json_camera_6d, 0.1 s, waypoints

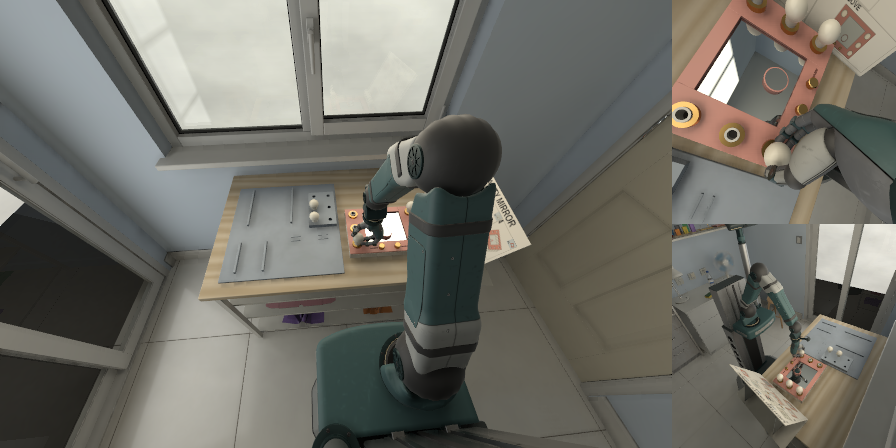R 85 49 831, -59 39 71, 78 51 37, 33, tips 15 23 124, 24 71 125, 6 71 125. Base. Head -5 52. Camera 1528, 0 -62 -79
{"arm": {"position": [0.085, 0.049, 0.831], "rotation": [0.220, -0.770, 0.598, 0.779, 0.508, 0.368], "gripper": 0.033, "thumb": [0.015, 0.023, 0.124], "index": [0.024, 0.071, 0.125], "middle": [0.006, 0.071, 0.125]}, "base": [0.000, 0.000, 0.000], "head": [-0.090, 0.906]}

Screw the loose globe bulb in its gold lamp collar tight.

{"arm": {"position": [0.083, 0.051, 0.830], "rotation": [0.866, -0.393, 0.309, 0.399, 0.916, 0.046], "gripper": 0.018, "thumb": [0.016, 0.039, 0.120], "index": [0.023, 0.063, 0.124], "middle": [0.006, 0.064, 0.123]}, "base": [0.000, 0.000, 0.001], "head": [-0.093, 0.906]}
